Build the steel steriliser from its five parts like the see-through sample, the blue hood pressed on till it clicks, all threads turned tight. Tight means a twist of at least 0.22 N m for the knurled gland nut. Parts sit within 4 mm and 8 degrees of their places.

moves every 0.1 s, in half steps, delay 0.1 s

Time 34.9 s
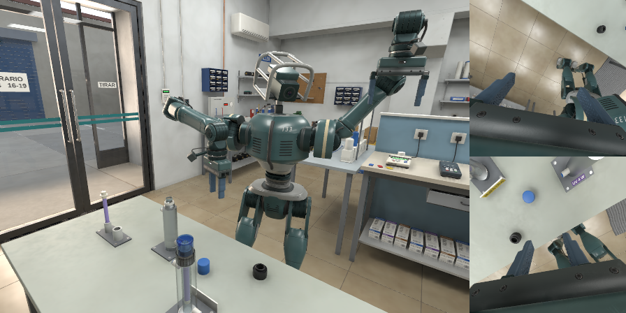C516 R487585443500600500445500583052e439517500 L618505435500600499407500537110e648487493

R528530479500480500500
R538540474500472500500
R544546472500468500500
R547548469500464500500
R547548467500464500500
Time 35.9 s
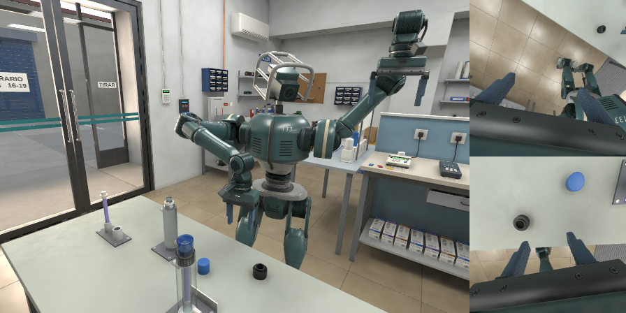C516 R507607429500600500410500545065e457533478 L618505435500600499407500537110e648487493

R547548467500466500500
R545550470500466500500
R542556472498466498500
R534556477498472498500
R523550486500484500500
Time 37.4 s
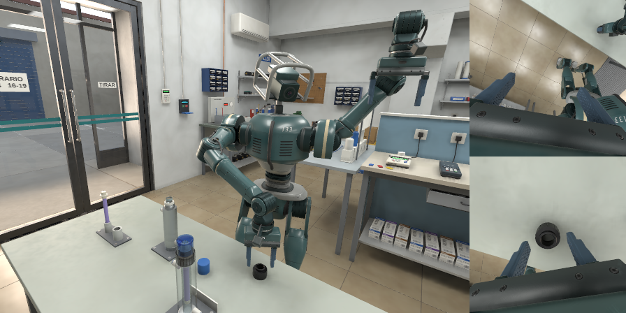C516 R524637417500600500400500503065e478554469 L618505435500600499407500537110e648487493

R500528500
R500514500
hold
R500500500
hold
R500500500500500500474
hold
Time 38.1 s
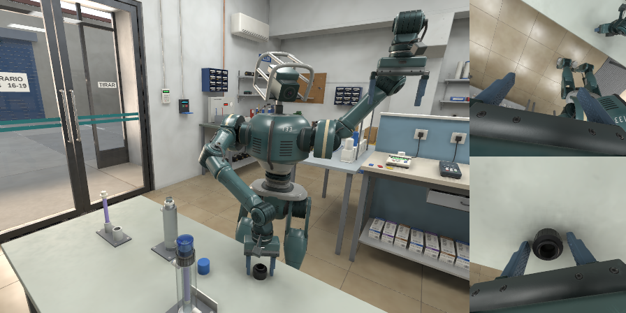C516 R524643417500600500400500503065e479558469 L618505435500600499407500537110e648487493

hold
hold
hold
hold
R500498500
R500482500
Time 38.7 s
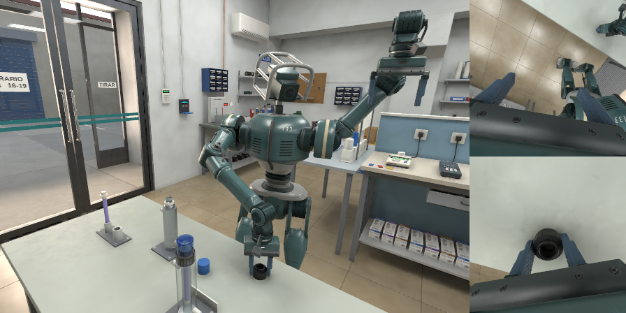C516 R524644417500600500400500503046e479558469 L618505435500600499407500537110e648487493

R494462503
R479442508
R461428516
R440428524
R424436529e423444531
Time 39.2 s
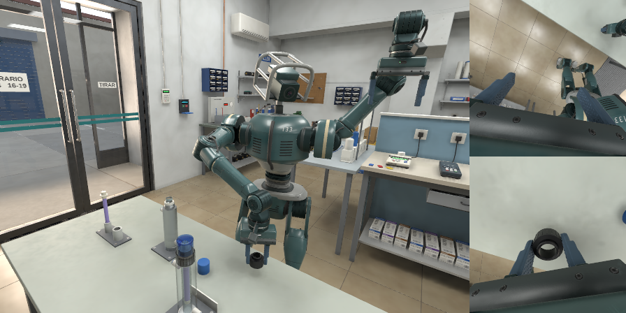C516 R520631419500600499400500503046e472550470 L618506434500600499407500537110e648487493

R419438532e423448537
R417440534e424454545
R417442534e430458549
R419442532
R419442532
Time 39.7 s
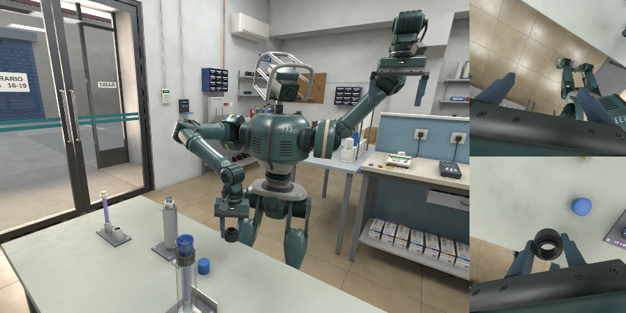C516 R498614428500600499400500503046e451536481 L618506435500600499407500537110e648487493

R419442532
R417440534
R419442534
R417440532e458474566
R417442532e464478564
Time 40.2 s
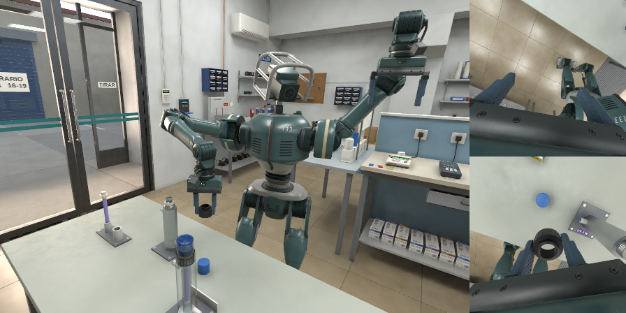C516 R475598437500600499400500502046e435529499 L618506435500600499407500537110e648487493

R413446534e466486565
R413456534e470494563
R415470534e473500559
R419484532
R442508521
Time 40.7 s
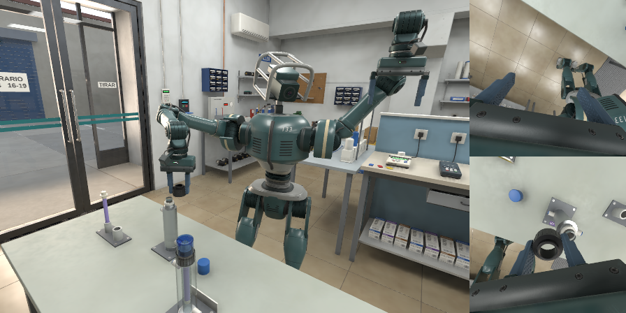C516 R451585447500600499400500502046e425525517 L618505435500600499407500537110e648487493

R469524513
R488520505
hold
hold
hold
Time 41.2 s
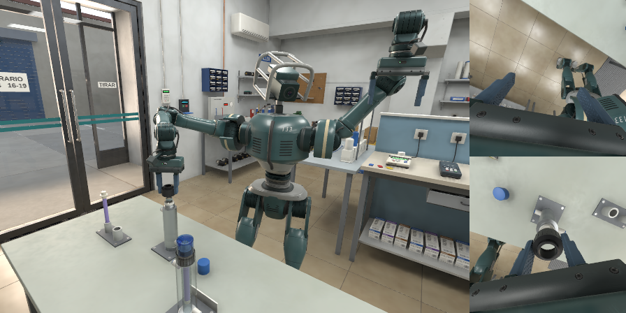C516 R443587450500600500400500502046e423528522 L618505435500600499407500537110e648487493

R502508498
R502516498
R502524500
R502530500
R500528500
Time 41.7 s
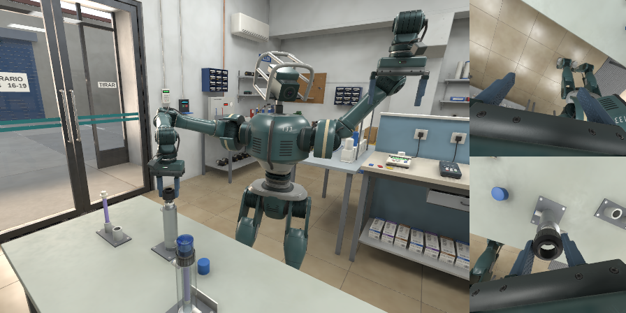C516 R443591450500600500400500502046e423529521 L618505435500600499407500537110e648487493

R500524500
R500520500
R500514500
R500508500
R502504500500500498500
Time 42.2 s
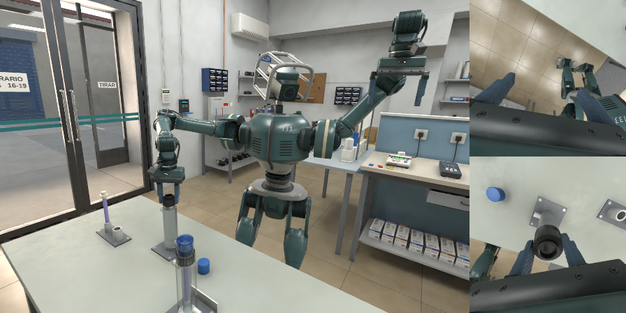C516 R443597450500600500400500503046e422532521 L618505435500600499407500537110e648487493

hold
hold
R502500500500544500500e502492500
R502500500500590500500
R502500500500604498500
R502500500500606498500e502492500
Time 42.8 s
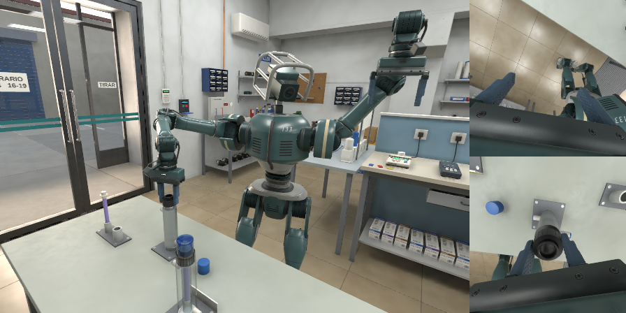C516 R443597450500600500406500535046e422531521 L618505435500600499407500537110e648487493

R502500500500608498500
R502500500500608498500
R502500500500606498500e502490502
R502500500500608500500
R502500498500606500500
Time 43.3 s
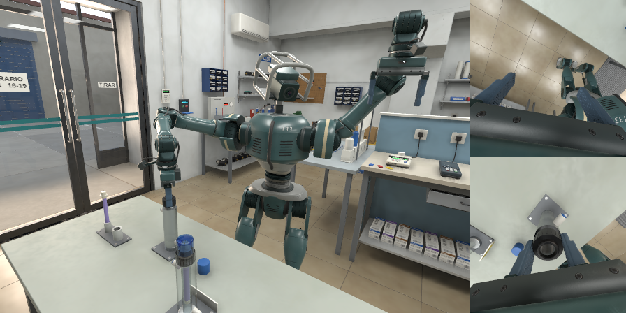C516 R443597450500600500481500598046e423529521 L618505435500600499407500537110e648487493

R502500498498606500500e502490502
R502500498498604500500
R502500498498604500500
R502500498498608500500e504490498
R502500496498606500500
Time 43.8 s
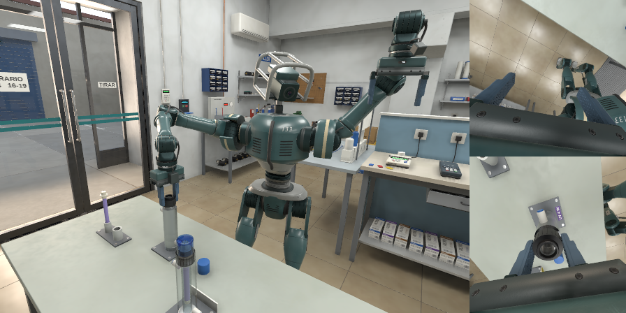C516 R443597450500600500573500568046e424527520 L618505435500600499407500537110e648487493

R502500496498606500500e498504500
R502500496498606500500
R502500496498606500500
R500500496498606500500
R500500496500604500500
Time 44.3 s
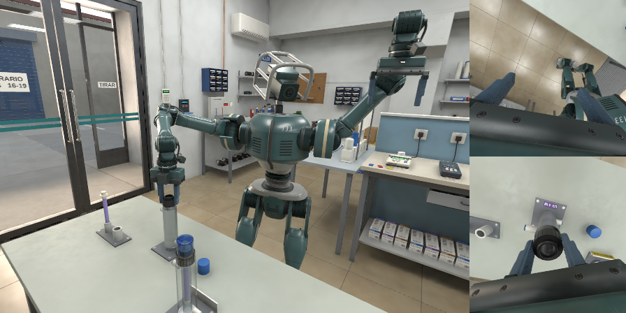C516 R443597450501600500596499474046e424526520 L618505435500600499407500537110e648487493

R500500496500606500500e500502500
R500500496500606500500
R500500496500606500500
R500500498500606502500
R500500498500606500500e498506500
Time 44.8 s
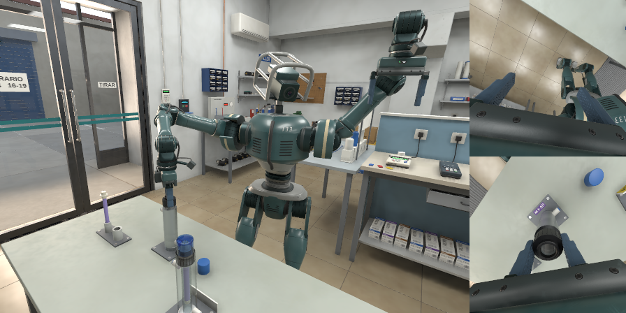C516 R443598450501600500529500404046e424526520 L618505435500600499407500537110e648487493

R498500498500606500500
R498500498500606500500
R500500498500606500500
R500500498500600500500
R500500500500562500500
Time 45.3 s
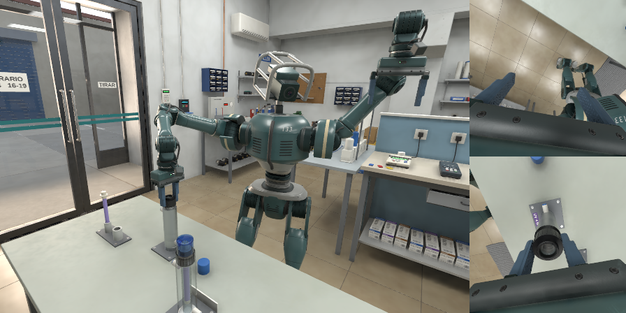C516 R443598450501600499442500418046e424526520 L618505435500600499407500537110e648487493

hold
hold
hold
R500500500500500500511
hold
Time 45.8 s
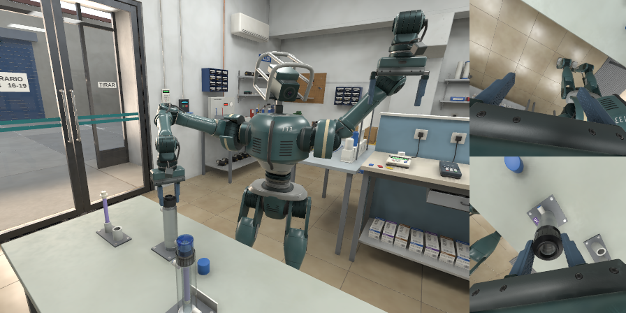C516 R443598450500600499416500445046e424525520 L618505435500600499407500537110e648487493

hold
hold
R500500500500474500500
R500500500500432500500
R500500500500402500500e498506500
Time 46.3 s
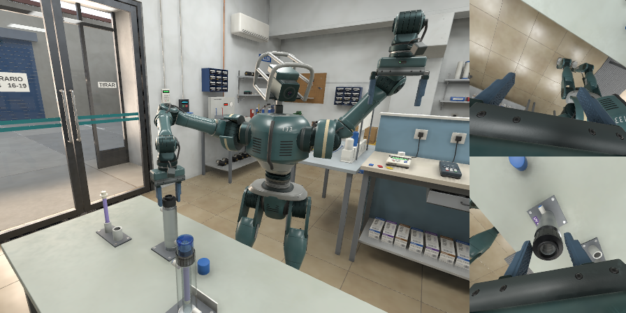C516 R443598450500600499421500439057e424525520 L618505435500600499407500537110e648487493

R500500500500392500500
R500498500500390500500
R498500500500392500500
R500502500500392500500e498506500
R500500500500392502500
